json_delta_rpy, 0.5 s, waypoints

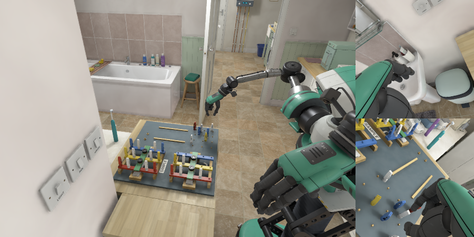R 401 -488 163, 0 1 -100, 100 2 0, 11, tips 15 29 124, 15 66 126, 7 43 74, -10 40 66, -22 39 59. L 472 346 483, 0 0 -100, -100 0 0, 96, tips 15 12 123, 21 -106 124, 4 -106 125, -13 -107 122, -28 -104 102. Base. Camera 707 603 831, -8 -84 -53, -100 9 1

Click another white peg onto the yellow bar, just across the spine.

{"right": {"position": {"x": -21.7, "y": -30.2, "z": -63.5}, "rotation": {"roll": -0.2, "pitch": 0.4, "yaw": -6.9}, "thumb": {"thumb_x": 0.2, "thumb_y": -0.2, "thumb_z": -0.4}, "index": {"index_x": -0.1, "index_y": -0.1, "index_z": 0.0}, "middle": {"middle_x": 0.0, "middle_y": 0.1, "middle_z": 0.2}, "ring": {"ring_x": -0.1, "ring_y": 0.0, "ring_z": 0.1}, "little": {"little_x": 0.6, "little_y": 0.0, "little_z": -0.3}}, "left": {"position": {"x": 0.6, "y": 0.0, "z": -0.2}}, "base": {"forward": 0.0, "left": -0.2, "turn_left": 0.0}}
